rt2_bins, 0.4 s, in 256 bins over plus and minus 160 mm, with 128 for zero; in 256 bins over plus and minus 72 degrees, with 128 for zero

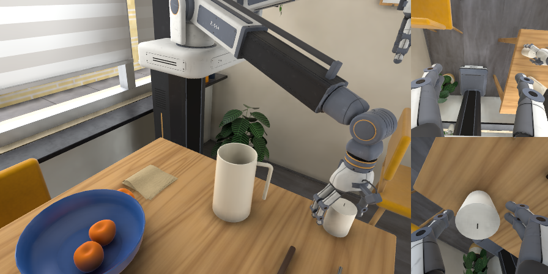R 663 -400 766, 0 1 -100, -72 -69 -1, 93, tips 0 -56 146, 12 54 146, -12 54 146. L 666 -80 1104, 0 0 -100, 0 -100 0, 126, tips 0 75 145, 12 -74 147, -12 -74 147. Camera 646 -978 1243, -48 72 -50, 82 57 3

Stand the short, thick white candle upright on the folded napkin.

0 128 128 128 128 128 128 103 128 132 128 128 120 128 128 121 128 128 128 128 128 128 128 0 128 128 128 128 128 128 128 128 128
